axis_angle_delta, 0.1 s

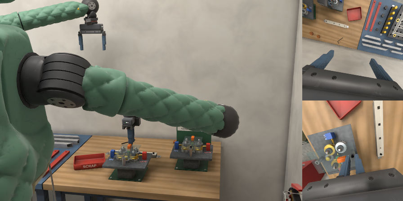R 660 -265 138, 1 0 -100, 100 -2 1, 15. L 900 -17 539, 0 0 -100, 0 100 0, 110. Base. Camera -766 -657 718, 95 19 -26, 19 -98 -3

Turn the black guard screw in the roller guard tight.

right position: 0.0 0.1 0.0; rotation: 0.00 0.00 1.00 16.5; gripper: 0.0
left position: 0.0 0.0 0.0
base: 0.0 0.0 0.0
